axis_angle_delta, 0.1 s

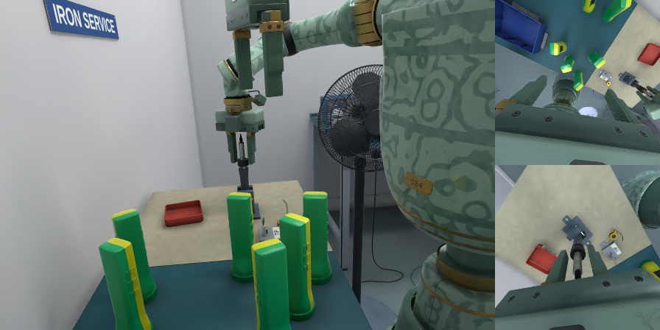R 353 -360 151, 0 0 -100, -73 68 0, 38. L 411 -26 358, 0 0 -100, 0 -100 0, 110. Base. Camera 564 434 400, -26 -92 -31, -95 29 -7

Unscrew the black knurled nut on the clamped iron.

right position: 0.0 0.0 -0.1; rotation: 0.00 0.00 -1.00 27.2
left position: 0.0 0.0 0.0
base: 0.0 0.0 0.0
